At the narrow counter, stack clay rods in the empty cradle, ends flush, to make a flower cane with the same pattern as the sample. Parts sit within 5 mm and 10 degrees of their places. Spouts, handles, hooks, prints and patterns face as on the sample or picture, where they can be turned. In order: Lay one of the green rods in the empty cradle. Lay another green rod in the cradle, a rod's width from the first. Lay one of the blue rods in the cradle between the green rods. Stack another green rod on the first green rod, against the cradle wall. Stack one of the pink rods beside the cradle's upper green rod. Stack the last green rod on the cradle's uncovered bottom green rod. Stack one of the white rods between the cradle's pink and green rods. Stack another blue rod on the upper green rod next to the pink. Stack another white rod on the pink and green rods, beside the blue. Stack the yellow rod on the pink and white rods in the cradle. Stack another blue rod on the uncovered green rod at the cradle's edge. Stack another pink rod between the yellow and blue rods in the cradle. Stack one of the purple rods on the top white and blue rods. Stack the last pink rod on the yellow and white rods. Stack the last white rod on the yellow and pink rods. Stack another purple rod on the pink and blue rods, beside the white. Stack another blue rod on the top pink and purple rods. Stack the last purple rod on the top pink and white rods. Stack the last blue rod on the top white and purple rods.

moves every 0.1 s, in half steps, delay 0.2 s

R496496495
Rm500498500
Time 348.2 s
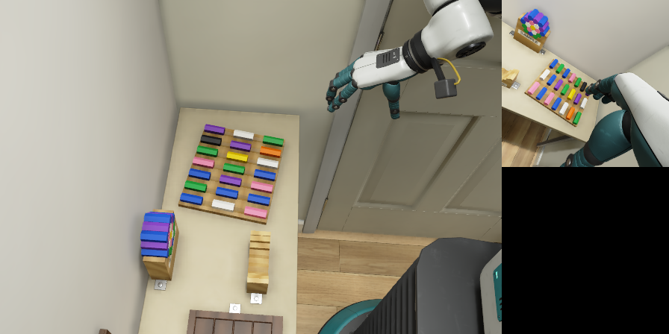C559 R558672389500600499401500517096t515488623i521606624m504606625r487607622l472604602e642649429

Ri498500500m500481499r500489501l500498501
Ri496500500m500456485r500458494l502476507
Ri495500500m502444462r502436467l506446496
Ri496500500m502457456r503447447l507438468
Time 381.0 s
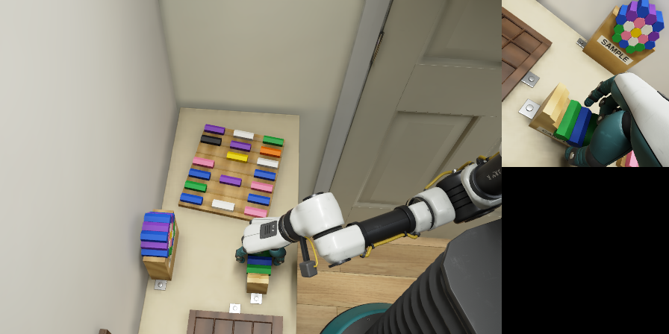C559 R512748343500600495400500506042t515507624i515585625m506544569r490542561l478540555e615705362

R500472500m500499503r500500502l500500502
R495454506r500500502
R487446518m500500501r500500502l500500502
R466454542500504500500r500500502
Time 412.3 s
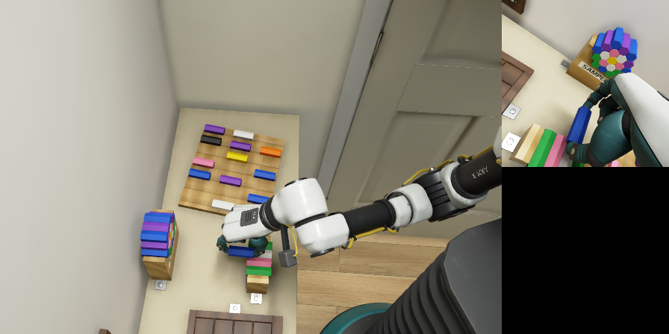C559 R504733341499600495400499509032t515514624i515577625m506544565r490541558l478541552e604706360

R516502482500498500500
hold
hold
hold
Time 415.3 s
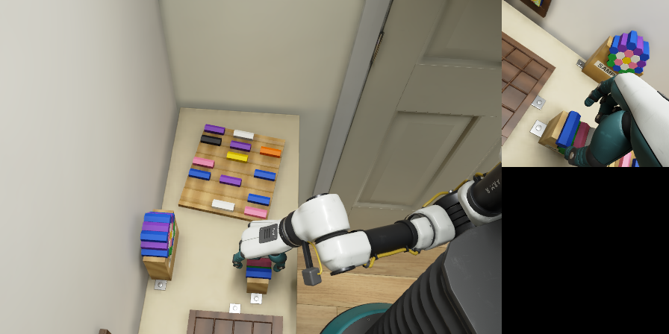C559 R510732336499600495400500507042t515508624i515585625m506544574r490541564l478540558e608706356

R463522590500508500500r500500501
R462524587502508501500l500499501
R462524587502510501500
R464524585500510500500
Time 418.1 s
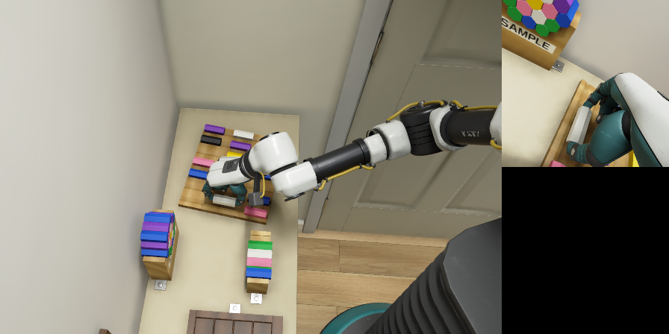C559 R492743379499600495402500521032t515514624i515578625m506544570r490540562l479539556e596690391

R548470399500490500500
R551478396498490499500t501508500m500500497r500501498l500501498
R550480397498490499500
R545480404500490500500
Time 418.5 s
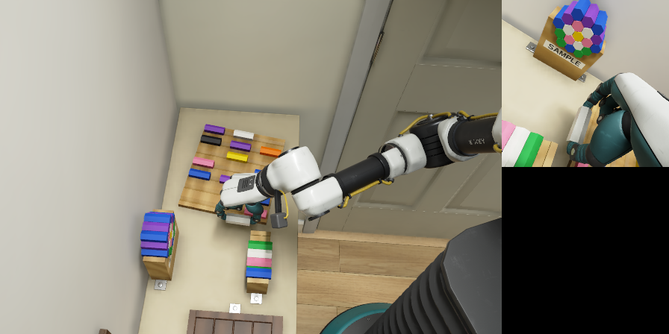C559 R503735358499600495401500513032t515514624i515578625m506544567r490540559l479539554e604697382

R538484419501490498500m500501499r500501499l500501499
R530492437
R519500454500494500500
R510502477
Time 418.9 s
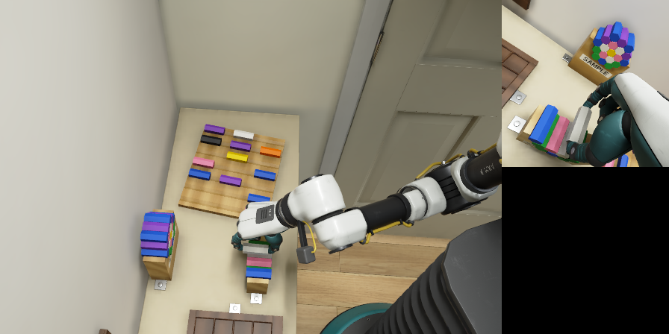C559 R510732342500600495400500507032t515514625i515578625m506544565r490541558l478540553e609704366

R503500492
R501498498498500499500
hold
hold
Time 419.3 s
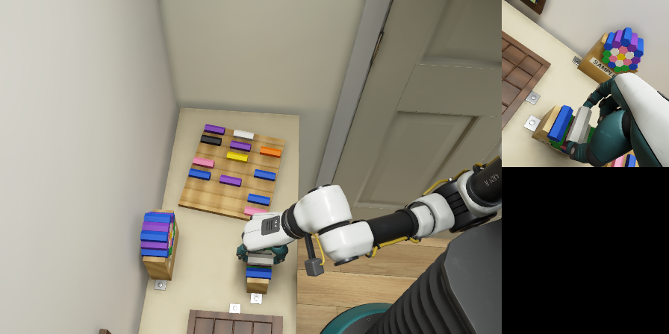C559 R512733338500600495400500505032t515514625i515578625m506545565r490542558l478541552e612706358

R500516497
R498534499
R500536500
R498522499t500506500i500494500
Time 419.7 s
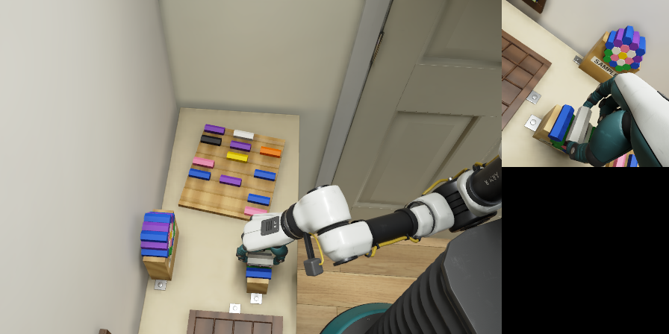C559 R512735338500600494400500505032t515514625i515578625m506545565r490542558l478541552e612706358

R500512497t500502500i500498500
Rt500499500i500501500
Rt500497500i500503500
Rt500495500i500505500
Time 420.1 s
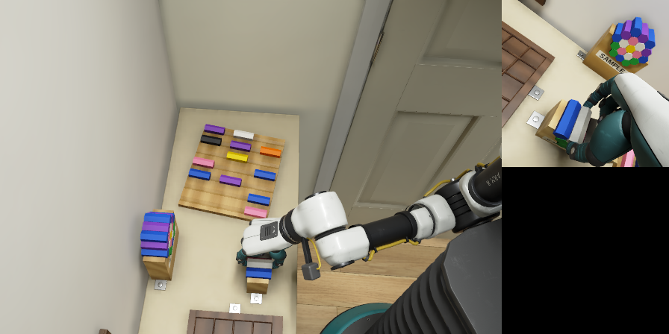C559 R512740338500600494400500505033t515513625i515578626m506545565r490542558l478541552e613706357

Rt500494500i500507500m500499504r500500502l500499503
Rt500497500i500505500m500500506l500499504
Rm500500506r500499506l500499503
Rm500500505
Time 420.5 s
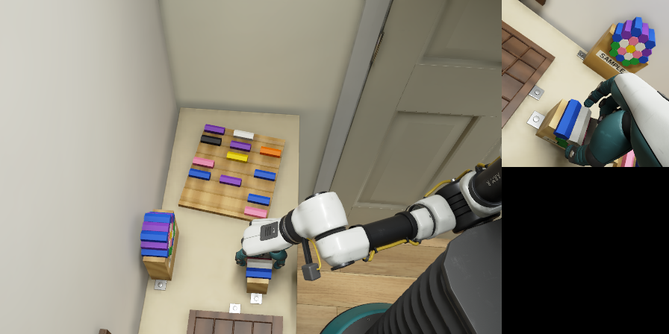C559 R512740338500600494400500505041t515508625i515584626m506544566r490542559l478540554e613706357

R501486498m500499504r500499505l501500502
R500472500r500500502
R497454510r500500502
R494446525m500500501l500500502
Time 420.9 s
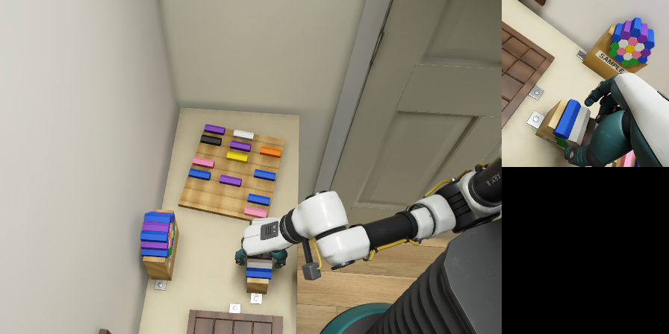C559 R512739338500600494400500506042t515508625i515586626m506544573r490541565l478540557e613706357

R489464554500504500500
R486490582500506500500
R486512599500506500500
R483518602500506500500l500499501
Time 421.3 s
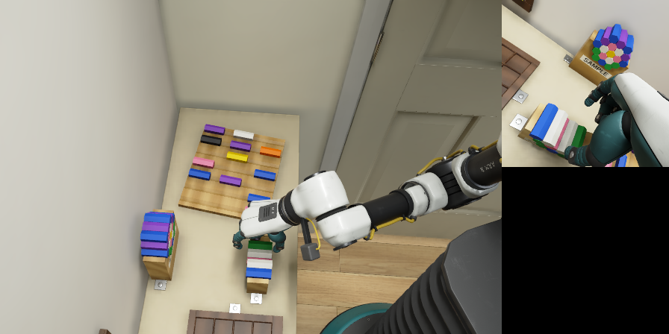C559 R510731349500600495400500508042t515508625i515586626m506543574r490541566l479540559e609700376

R484520601500506500500
R483520600500506500500
R483520600502506501500
R483520600502506501500
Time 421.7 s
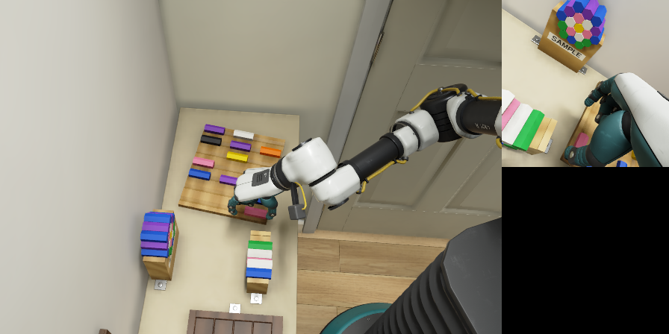C559 R507736370500600494401500512042t515508625i515586626m506543574r490541566l478539560e605680403

R482520601500506500500
R482520601500506500500
R482520601502506501500
R483520600502506501500
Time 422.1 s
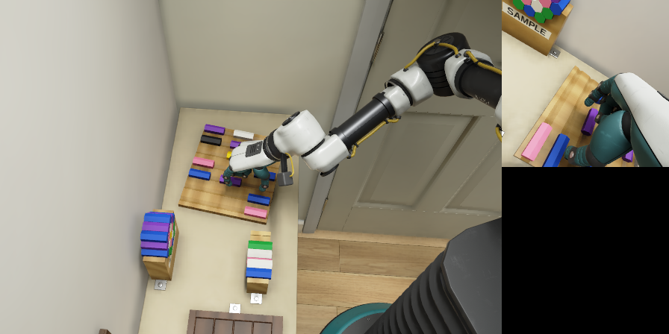C559 R504740389499600494401500516042t515508625i515586626m506543574r490541566l478539560e601667413

R486520592501506498500
R487516580501506498500
R491516558
R494514538502502501500
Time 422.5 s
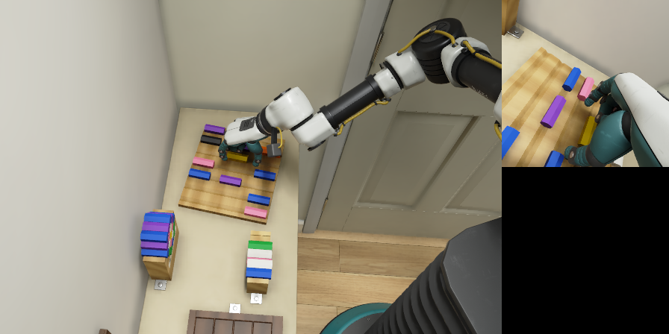C559 R500744409500600494402501519042t515508625i515586626m506543574r490541566l478539560e598661415

R498508516502502501500
hold
hold
hold
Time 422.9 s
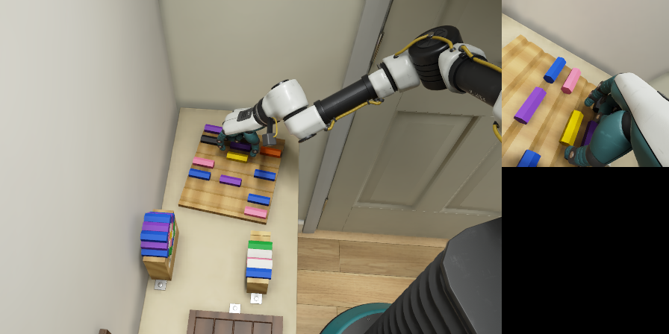C559 R499747416499600495402500521042t515508625i515586626m506543574r490541566l478539560e597664414

R500498497
R500500497
R500514500
R501526498t500503500i500496500
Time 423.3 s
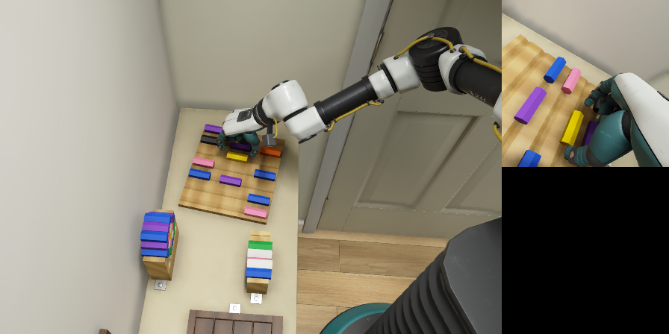C559 R499747416499600495402500521042t515508625i515586626m506543574r490541566l478539560e597664413

R501530498
R501522498t500503500i500496500
R501512498t500503500i500495500
Rt500503500i500495500
